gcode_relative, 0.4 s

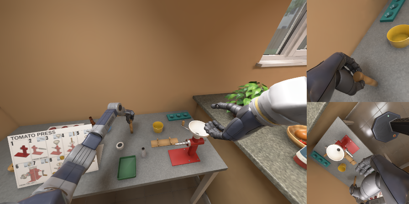R 402 -164 504, 87 36 -35, -32 -14 -94, 42, tips 15 18 124, 21 76 125, 4 75 126, -12 76 122, -28 78 109. L 718 259 142, 0 0 -100, -97 23 0, 22, tips 15 -28 124, 21 -65 126, 4 -66 125, -13 -59 122, -27 -61 109. Base. Camera 124 9 722, 84 9 -54, 11 -99 0

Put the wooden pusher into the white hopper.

T1 G91 G1 X0.0 Y0.0 Z0.0 A0.0 B0.0 C0.0 S42.2
T2 G91 G1 X0.2 Y-0.2 Z25.4 A0.0 B0.0 C0.0 S6.8
